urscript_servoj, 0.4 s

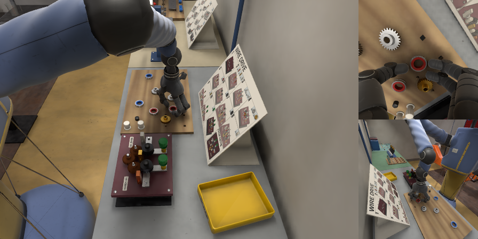R joints 110 11 -124 94 -59 18 -126, 787 28 12, -1 0 -100, 46 -89 0, 40, tips 0 -33 159, 15 31 160, -15 28 159. Torso joints 609. Base. Camera 590 -725 730, 21 67 -71, 96 -29 1
servoj([1.9174, 0.1905, -2.1702, 1.6358, -1.0216, 0.3068, -2.1908])
rq_move(188)
set_thumb([0.000, -0.033, 0.159])
set_index([0.015, 0.031, 0.160])
set_middle([-0.015, 0.028, 0.159])
set_torso([0.609])
set_base([0.000, 0.000, 0.0000])

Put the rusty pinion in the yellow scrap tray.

servoj([1.9329, 0.1948, -2.1630, 1.6413, -1.0311, 0.3194, -2.1907])
rq_move(192)
set_thumb([0.000, -0.030, 0.158])
set_index([0.015, 0.029, 0.160])
set_middle([-0.015, 0.028, 0.160])
set_base([0.000, 0.000, -0.0002])
